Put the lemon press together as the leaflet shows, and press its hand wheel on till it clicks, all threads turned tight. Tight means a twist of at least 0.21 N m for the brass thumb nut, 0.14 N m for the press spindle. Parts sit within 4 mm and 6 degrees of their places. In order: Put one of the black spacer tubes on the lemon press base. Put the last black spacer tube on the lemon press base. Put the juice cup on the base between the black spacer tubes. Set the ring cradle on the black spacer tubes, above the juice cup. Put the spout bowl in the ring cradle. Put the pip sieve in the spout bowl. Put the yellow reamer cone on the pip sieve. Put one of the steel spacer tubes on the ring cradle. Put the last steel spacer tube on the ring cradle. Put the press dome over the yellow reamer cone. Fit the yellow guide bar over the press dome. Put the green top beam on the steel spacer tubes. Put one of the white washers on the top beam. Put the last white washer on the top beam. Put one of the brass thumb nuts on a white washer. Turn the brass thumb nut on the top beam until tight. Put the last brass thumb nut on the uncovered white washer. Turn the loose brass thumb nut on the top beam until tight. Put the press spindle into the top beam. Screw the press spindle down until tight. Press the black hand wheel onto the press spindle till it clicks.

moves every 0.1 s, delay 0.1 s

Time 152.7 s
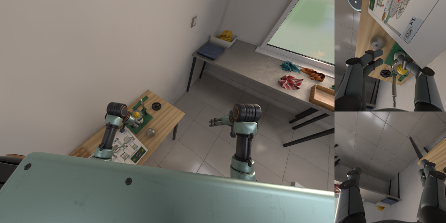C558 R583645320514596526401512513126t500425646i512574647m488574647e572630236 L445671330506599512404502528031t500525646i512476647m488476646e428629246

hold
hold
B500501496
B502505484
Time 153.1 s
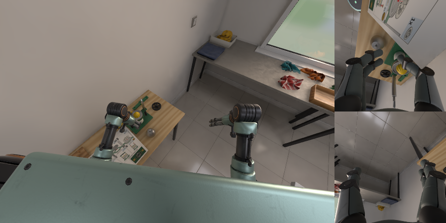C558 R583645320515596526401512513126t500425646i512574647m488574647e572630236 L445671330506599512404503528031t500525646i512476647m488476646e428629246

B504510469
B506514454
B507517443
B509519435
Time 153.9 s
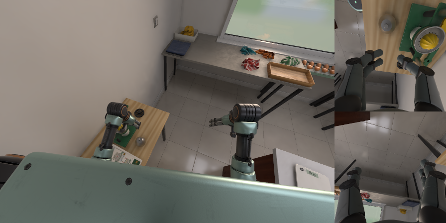C558 R583645320514596526401512513126t500425646i512574647m488574647e573630237 L445671330506599512404503528031t500525646i512476647m488476646e428629244

B504509468
B502505483
hold
hold
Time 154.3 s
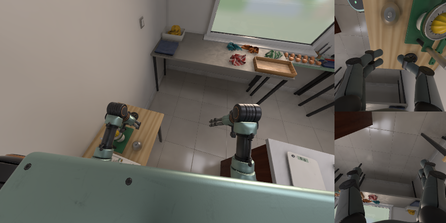C558 R583645320515596526401512513126t500425646i512574647m488574647e572630236 L445671330506599512404503528031t500525646i512476647m488476646e428629246

hold
hold
hold
hold
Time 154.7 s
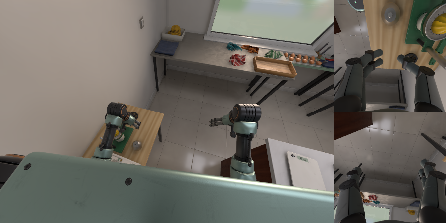C558 R583645320514596526401512513126t500425646i512574647m488574647e572630236 L445671330506599512404502528031t500525646i512476647m488476646e428629246

R500503499e500503500 L500503499e500503500
R500510498e500511500 L500510498e500511500
R500517498e500518500 L500517498e500518500
R500521499e500521500 L500521499e501521500
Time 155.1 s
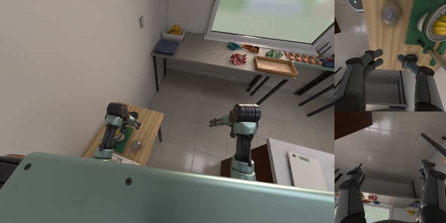C558 R583646320515596526401512513126t500425646i512574647m488574647e572628236 L445671330506599512404503528031t500525646i512476647m488476646e428628246

R500522500e500521500 L500522500e501521501
R500517499e500520502 L500517500e500520501
R500509499e500514502 L500509499e500514501
hold
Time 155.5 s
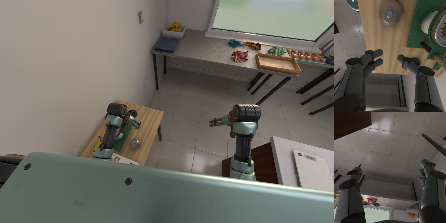C558 R583646320515596526401512513126t500425646i512574647m488574647e572629236 L445671330506599512404503528031t500525646i512476647m488476646e428628246

hold
R500500498
hold
Lt500501500m500499500
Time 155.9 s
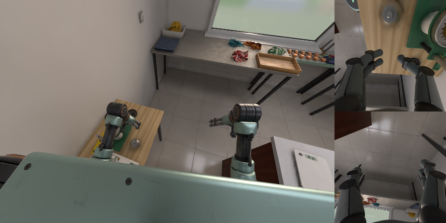C558 R583645320515596526401512513126t500425646i512574647m488574647e572630236 L445671330506599512404503528031t500525646i512476647m488476646e428629246

L498505490499500501500t500505500i500495500m500495500
L495513475497500501500
L493520465495500502500
L493524461493500504500m500498500
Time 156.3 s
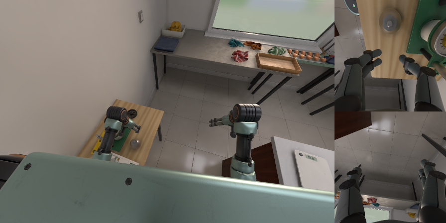C558 R583646320514596526401512513126t500425646i512574647m488574647e572630236 L443675323505599509404502528039t500529646i512472647m488473646e427629242

L495525466493500504500
L497522478495501503500
L498516488
L499507495
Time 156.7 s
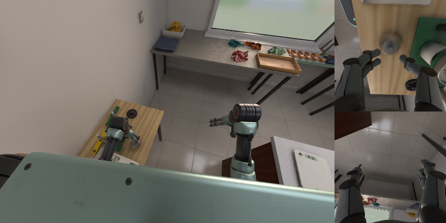C558 R583645320515596526401512513126t500425646i512574647m488574647e572630237 L441685311500600500404500529041t500530646i512471647m488471646e428628233

hold
hold
hold
hold
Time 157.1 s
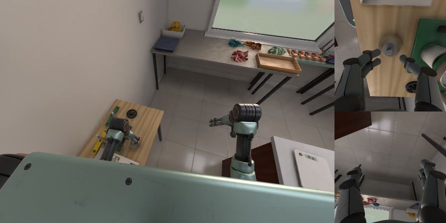C558 R583645320515596526401512513126t500425646i512574647m488574647e572630236 L441686310500600500404500529041t500530646i512471647m488471646e429628232

Lt500499500i500501500
L500505499t500495500i500505500m500504500
L500511499500499500500
L500513499t500495500i500505500m500504500
L500512499t500495500i500505500m500504500
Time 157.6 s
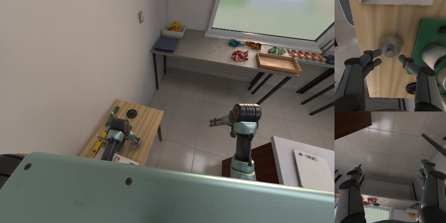C558 R583645320515596526401512513126t500425646i512574647m488574647e572630236 L441689310500600500404500529035t500526646i512474647m488474646e429628232

L500511499t500495500i500505500m500504500
L500510499t500495500i500505500m500504500
L500508499t500495500i500505500m500504500
L500506499t500495500i500505500m500504500
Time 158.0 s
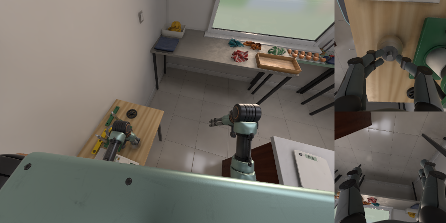C558 R583645320515596526401512513126t500425646i512574647m488574647e572630236 L441694310500600500404500528024t500520646i512480647m488478646e430628232

L500503500t500495500i500505500m500504500
Lt500495500i500505500m500504500
Lt500495500i500505500m500504500
Lt500499500i500506500m500504500
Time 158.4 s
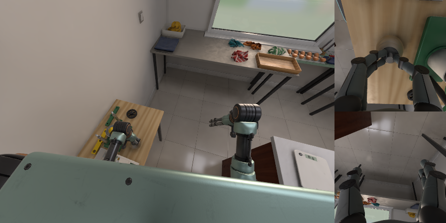C558 R583645320515596526401512513126t500425646i512574647m488574647e572630236 L441696310500600500404500528014t500515646i512485647m488483646e431629232

Li500506500m500504501
Li500501499m500504500
Lm500505500
Li500499499m500506500
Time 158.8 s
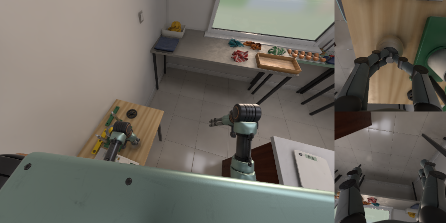C558 R583645320515596526401512513126t500425646i512574647m488574647e572630237 L441696310500600500404500528010t500515646i512489648m488487647e430629232

Lm500505500
Lt500496498i500503499m500502499
Lt500491496i500507497m500505497
Lt500487495i500510496m500507496
Li500509497
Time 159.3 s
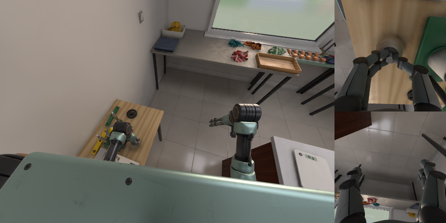C558 R583645320515596526401512513126t500425646i512574647m488574647e572630236 L441696310500600500404500528006t500513645i512489646m488490647e431629232

Lm500507497
Li500509497
Lm500508496
Lt500489495i500510496
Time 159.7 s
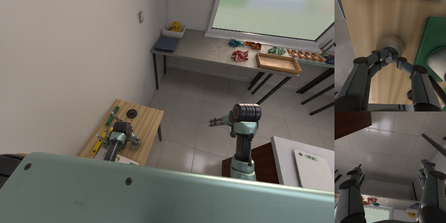C558 R583645320515596526401512513126t500425646i512574647m488574647e572630236 L441696310500600500404500528005t500512645i512489646m488491646e431629232

L499488499
L499468499
L496454501t500488494i500511495
L490451502t500487494m500508497
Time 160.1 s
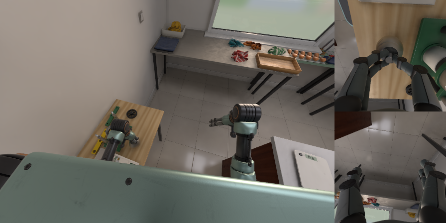C558 R583645320515596526401512513126t500425646i512574647m488574647e572630236 L441687310500600500404500528004t500512645i512489646m488492645e429628231

L483451506t500486493i500513494m500509496
L476455510
L470458514
L467461515499500499500i500513495
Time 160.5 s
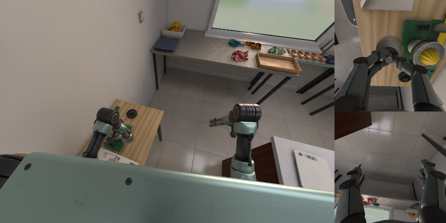C558 R583645320514596526401511513126t500425646i512574647m488574647e572630236 L433667314500600500404500528004t500511645i512489646m488492645e413625237

L466469515
L464478515500500499500
L464491514
L466503513
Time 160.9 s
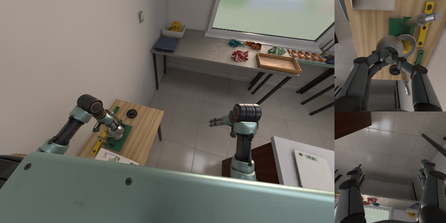C558 R583645320515596526401512513126t500425646i512574647m488574647e572630236 L418656320501600500404501529004t500511645i512489646m488492645e387608248

L472513510
L482519506
L491516502
L498506500
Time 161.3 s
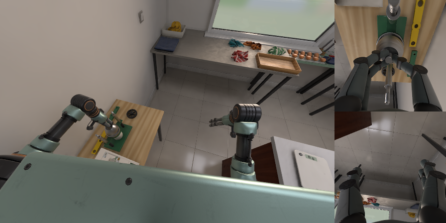C558 R583645320515596526401512513126t500425646i512574647m488574647e572630236 L407662325502600499404502528004t500511645i512489646m488492645e382601249

hold
hold
hold
L501499499499500499500
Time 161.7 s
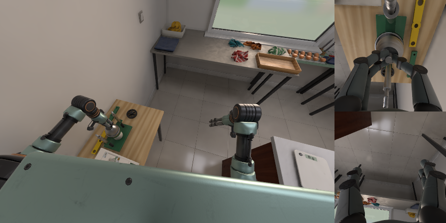C558 R583645320515596526401512513126t500425646i512574647m488574647e572630236 L406663325501600500404501529004t500511645i512489646m488492645e382602249

L501500500498500499500
L501501500
L501502499
L501502499
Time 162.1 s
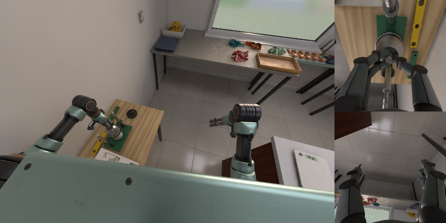C558 R583645320515596526401512513126t500425646i512574647m488574647e572630236 L407664325502600498404503529004t500511645i512489646m488492645e384604250

L501502499t500487494i500514494m500508497
L501503499
L501498499
hold
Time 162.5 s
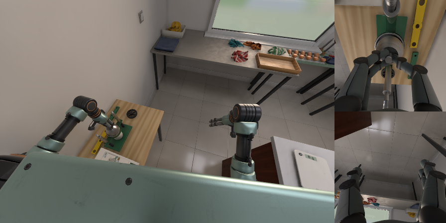C558 R583645320515595526401512513126t500425646i512574647m488574647e572630237 L406665326502600498404502529003t500511645i512489646m488492645e385605250

hold
hold
hold
hold
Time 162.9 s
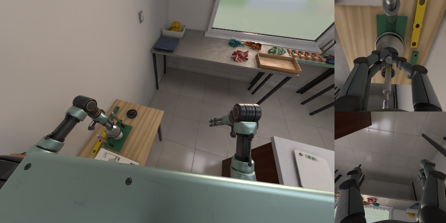C558 R583645320515596526401512513126t500425646i512574647m488574647e572630236 L407665325502600498404503529004t500511645i512489646m488492646e385605250

L500499498
hold
L500499498
L501500498
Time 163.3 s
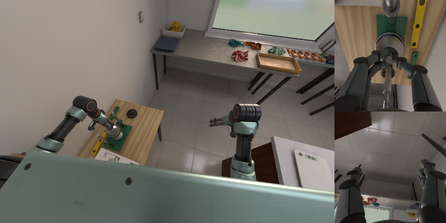C558 R583645320515596526401512513126t500425646i512574647m488574647e572630236 L407665325502600498404503529003t500511645i512489646m488492646e384605250

hold
L502499499
L502500500499500499500
L501500501
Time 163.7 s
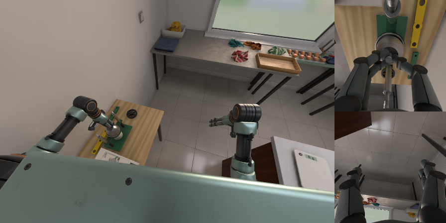C558 R583645320515596526401512513126t500425646i512574647m488574647e572630236 L407665325502600498404503529004t500511645i512489646m488492646e385605250

L500500501i500515493
L499500500
L498499499
L498500497
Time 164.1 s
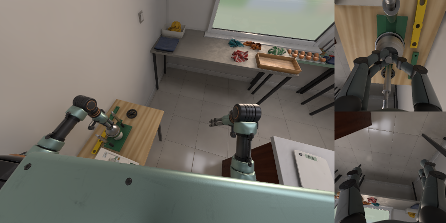C558 R583645320515596526401512513126t500425646i512574647m488574647e572630236 L406665326503600497404503528003t500511645i512489646m488492646e385605251

L500500496
L502499496
L502499497
L503499499
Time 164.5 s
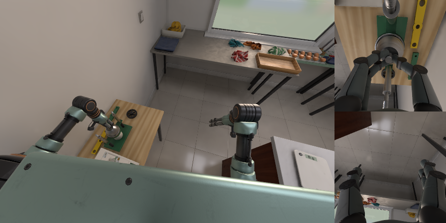C558 R583645320515596526401512513126t500425646i512574647m488574647e572630236 L407665325503600497404503529003t500511645i512489646m488492646e384604250

L503499500
L501499501
L499499500
hold
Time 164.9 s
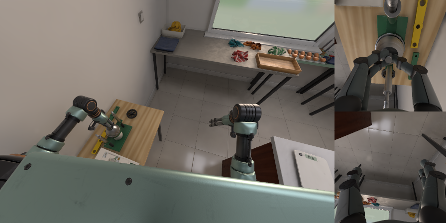C558 R583645320515596526401512513126t500425646i512574647m488574647e572630236 L407665325503600497404503528003t500511645i512489646m488492646e385605250

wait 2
L500500499
hold
L501502499
L500504500
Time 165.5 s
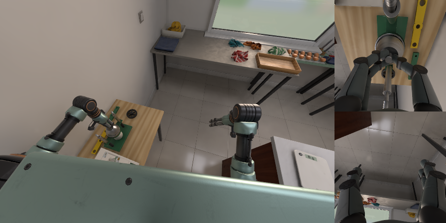C558 R583645320515596526401512513126t500425646i512574647m488574647e572630236 L407665325503600497404504529003t500511645i512489646m488492646e384605250

L500498500
hold
hold
hold
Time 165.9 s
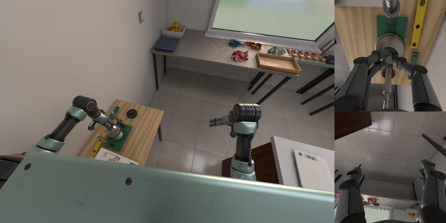C558 R583645320515596526401512513126t500425646i512574647m488574647e572630237 L407665325503600497404503529003t500511645i512489646m488492646e384605250

Lt500488495i500516492
hold
hold
L501499498
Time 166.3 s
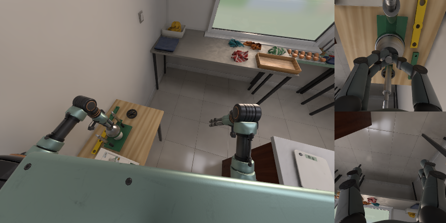C558 R583645320515596526401512513126t500425646i512574647m488574647e572630236 L407665325503600497404503529003t500511645i512489646m488492646e384605250

L501500497
L502500498
L502498500
L501498501
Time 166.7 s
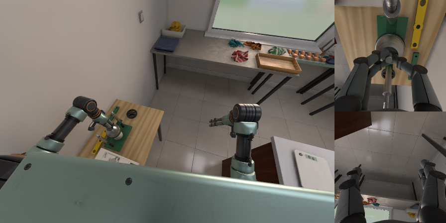C558 R583645320515596526401512513126t500425646i512574647m488574647e572630236 L407666325503600497404504529003t500512645i512490646m488492646e385605249

L500499501
L499500501
L498500500
L498499497
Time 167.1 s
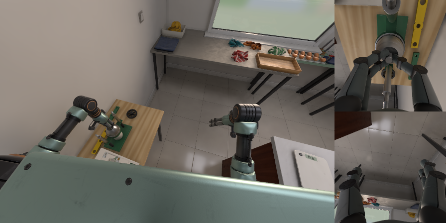C558 R583645320515596526401512513126t500425646i512574647m488574647e572630236 L407666326503600497404504529003t500512645i512490646m488492646e385606250

L499499495
L501500495
L503500496
L504499498
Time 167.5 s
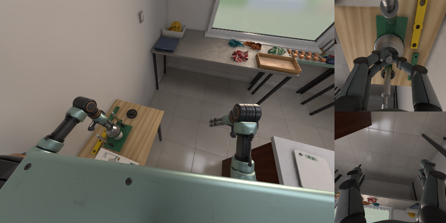C558 R583645320515596526401512513126t500425646i512574647m488574647e572630236 L406667325503600497404504528003t500512645i512490646m488492645e384605249

L504499500
L503499502
L501500502
L499500500
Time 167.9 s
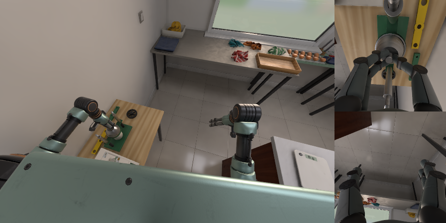C558 R583645320515596526401512513126t500425646i512574647m488574647e572630236 L407667325503600497404504529003t500512645i512490646m488492646e386606250

L498500498
hold
hold
L500498499i500514493m500506497
